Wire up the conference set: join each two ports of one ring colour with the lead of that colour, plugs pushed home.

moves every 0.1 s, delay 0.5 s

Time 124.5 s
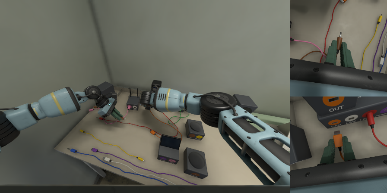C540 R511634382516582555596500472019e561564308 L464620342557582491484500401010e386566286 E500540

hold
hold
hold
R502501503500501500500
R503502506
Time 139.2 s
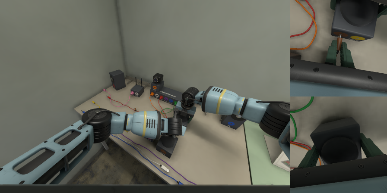C540 R563638355501600501587500451086e610562297 L547639340527583549588500452010e458577301 E500540

L504496520
R489507486 L504496520505499498500
R490507487 L503498515
L502498513
hold
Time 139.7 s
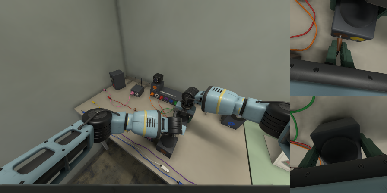C540 R563638355501600501587500452086e610562297 L547638341527583549588500452011e459577301 E500540

hold
R495506491497498501500 L501498509503500499500
R499505495498499501500 L501499505
R502504497499499501500 L501499503502500499500
R503503499500500500500 L501500500
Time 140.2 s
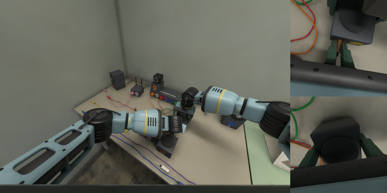C540 R562638354501600501588500452086e610562297 L548638342527583550588500452010e459577301 E500540

hold
R503503499
L500500500
hold
R503503500501499500520 L500500500500500500510
hold
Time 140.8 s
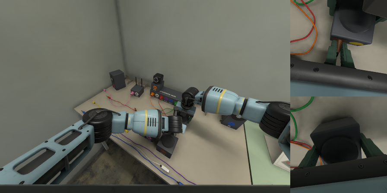C540 R562638354500600500587500451086e610562296 L548638342528582550588500452010e459577301 E500540

hold
R500500500500500500500
R500498499 L499499499
R500487500 L497492495
R500474500 L495484490
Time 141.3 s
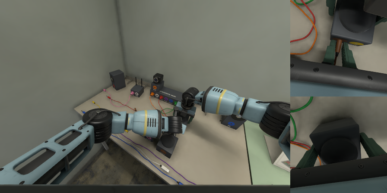C540 R563639354500600500587500452106e610562296 L548638342528582550588500452020e459577301 E500540

R500463500 L494480486
R500459497 L494479484
R499458489 L497475479e494486505
R500461479 L498473476
R501469477 L499476478
